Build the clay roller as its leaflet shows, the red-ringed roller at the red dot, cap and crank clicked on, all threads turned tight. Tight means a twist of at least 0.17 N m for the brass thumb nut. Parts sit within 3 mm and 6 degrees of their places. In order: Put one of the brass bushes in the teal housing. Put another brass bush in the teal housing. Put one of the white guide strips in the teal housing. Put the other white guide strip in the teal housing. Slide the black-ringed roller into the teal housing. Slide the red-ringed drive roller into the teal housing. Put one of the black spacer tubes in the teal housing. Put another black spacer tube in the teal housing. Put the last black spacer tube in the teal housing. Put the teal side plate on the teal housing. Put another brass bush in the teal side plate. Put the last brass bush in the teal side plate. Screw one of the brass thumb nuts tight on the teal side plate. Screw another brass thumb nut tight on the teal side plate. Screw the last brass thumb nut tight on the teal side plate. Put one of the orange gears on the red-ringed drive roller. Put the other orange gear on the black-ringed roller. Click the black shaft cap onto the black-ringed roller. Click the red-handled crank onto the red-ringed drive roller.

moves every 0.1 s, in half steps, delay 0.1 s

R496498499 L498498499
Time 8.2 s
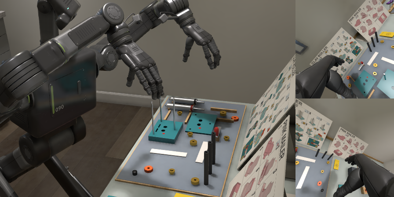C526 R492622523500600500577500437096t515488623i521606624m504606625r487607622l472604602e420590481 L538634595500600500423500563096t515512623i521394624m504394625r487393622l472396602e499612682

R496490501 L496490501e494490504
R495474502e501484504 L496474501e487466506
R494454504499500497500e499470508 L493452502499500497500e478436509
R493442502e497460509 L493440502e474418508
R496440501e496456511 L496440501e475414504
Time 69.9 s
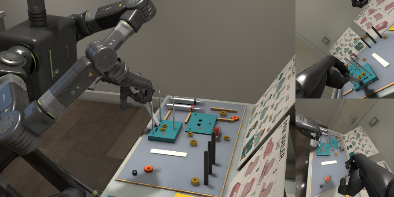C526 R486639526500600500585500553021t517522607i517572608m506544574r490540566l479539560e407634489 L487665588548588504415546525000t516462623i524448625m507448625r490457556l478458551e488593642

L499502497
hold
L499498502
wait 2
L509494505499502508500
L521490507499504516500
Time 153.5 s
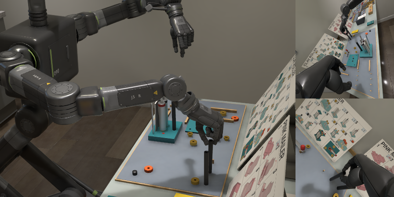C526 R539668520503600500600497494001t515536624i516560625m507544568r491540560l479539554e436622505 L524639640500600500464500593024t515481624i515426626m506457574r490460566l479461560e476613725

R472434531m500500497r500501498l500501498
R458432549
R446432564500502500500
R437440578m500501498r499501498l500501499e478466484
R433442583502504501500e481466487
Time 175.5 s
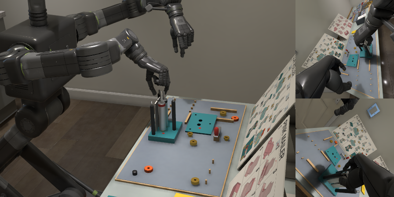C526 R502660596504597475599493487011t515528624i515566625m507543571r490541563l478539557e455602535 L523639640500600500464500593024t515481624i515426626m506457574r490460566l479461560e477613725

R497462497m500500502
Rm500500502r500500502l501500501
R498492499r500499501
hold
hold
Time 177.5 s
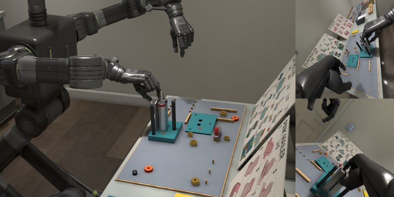C526 R497662590549586486586450489011t515528624i515566625m507543574r490540566l479540559e450608523 L523639640500600500464500593024t515481624i515426626m506457574r490460566l479461560e477613725

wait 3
R499500497
R499504497502500501500
R499508496
R499508497
hold
R498500499
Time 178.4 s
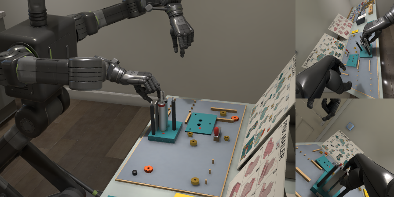C526 R497663589548587487586450489011t515528624i515566625m507543574r490540566l479540559e450609523 L523639640500600500464500593024t515481624i515426626m506457574r490460566l479461560e477613725

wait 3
R498500499
hold
R498502499
hold
Ri500499500
R496500499
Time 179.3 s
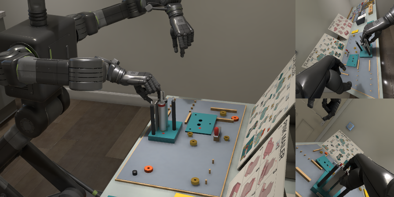C526 R497664589548587487586450489012t515528624i515566625m507543574r490540566l479540559e450609523 L523639640500600500464500593024t515481624i515426626m506457574r490460566l479461560e477613725

R494500500i500498500
hold
R494500500
R494500500i500497500
R494500500
R494498500
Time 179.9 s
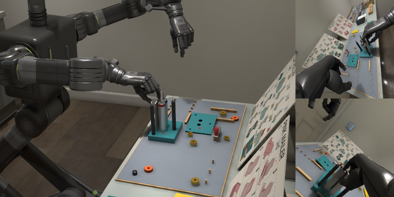C526 R496664589548586487586450489012t515528624i515567626m507543574r490540566l479540559e450609523 L523639640500600500464500593024t515481624i515426626m506457574r490460566l479461560e477613725

hold
R496500499i500497499
hold
hold
hold
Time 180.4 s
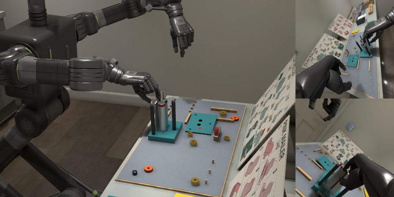C526 R496664590548586487586450489011t515528624i515565625m507543574r490540566l479540559e450609523 L523639640500600500464500593024t515481624i515426626m506457574r490460566l479461560e477613725

R498498499
R499496497
R499494497
R499492497
R497490497
R496490494501502498500i500501500
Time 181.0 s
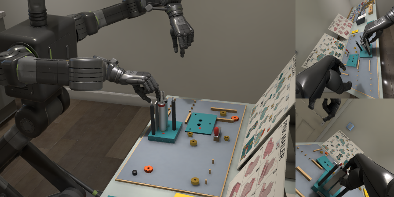C526 R496663590548587487586450489010t515528624i515564625m507543574r490540566l479540559e450609523 L523639640500600500464500593024t515481624i515426626m506457574r490460566l479461560e477613725

R493494483
R492496474
R490500463
R490500461
R491500465e477492469
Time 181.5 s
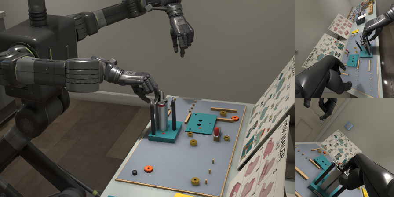C526 R495662585549586487586450488011t515528624i515565625m507543574r490540566l479540559e448609519 L523639640500600500464500593024t515481624i515426626m506457574r490460566l479461560e477613725

R491500476
R494498485
hold
hold
hold
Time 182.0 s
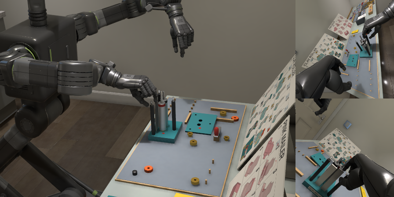C526 R494662580549586487586450488011t515528624i515565625m507543574r490540566l479540559e444608514 L523639640500600500464500593024t515481624i515426626m506457574r490460566l479461560e476613725

hold
R499500497500498500500
R499502497
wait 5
R498500499
hold
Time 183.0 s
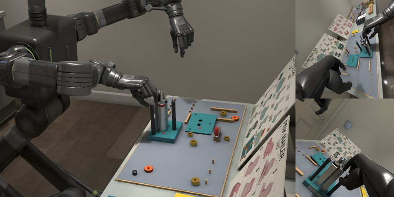C526 R494663580549586487586450489011t515528624i515565625m507543574r490540566l479540559e444608514 L523639640500600500464500593024t515481624i515426626m506457574r490460566l479461560e477613725

R498502499
R496500499
R494500498
R492500499
Ri500501500
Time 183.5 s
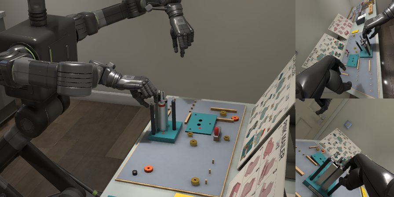C526 R494663580549586487586450489011t515528624i515565625m507543574r490540566l479540559e444609514 L523639640500600500464500593024t515481624i515426626m506457574r490460566l479461560e477613725

R494500500
hold
hold
R498500499
Ri500499501
hold
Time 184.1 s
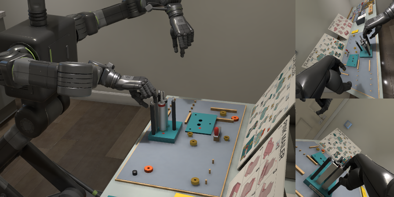C526 R493664580549586487586450489012t515528624i515566625m507543574r490540566l479540559e444609514 L523639640500600500464500593024t515481624i515426626m506457574r490460566l479461560e477613725

hold
hold
Ri500497499
R498498499
Ri500497499
hold
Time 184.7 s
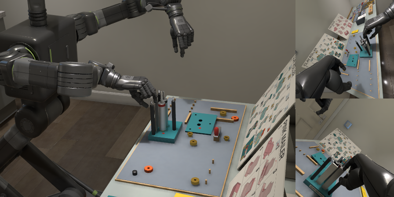C526 R493664580549586487586450489011t515528624i515566626m507543574r490540566l479540559e444609514 L523639640500600500464500593024t515481624i515426626m506457574r490460566l479461560e477613725

Ri500498499
hold
hold
hold
hold
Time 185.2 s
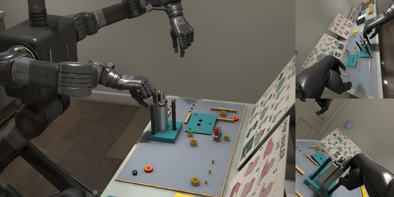C526 R493663580549586487586450489010t515528624i515564625m507543574r490540566l479540559e444609514 L523639640500600500464500593024t515481624i515426626m506457574r490460566l479461560e477613725

hold
Ri500500501
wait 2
Ri500499500
hold
R499498497i500499499
R499496497
hold
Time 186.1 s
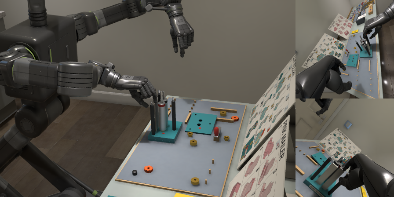C526 R493663580549586487586450489011t515528624i515565625m507543574r490540566l479540559e444609514 L523639640500600500464500593024t515481624i515426626m506457574r490460566l479461560e477613725

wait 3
Ri500501500
hold
hold
R498494499
R497490501
R499486510
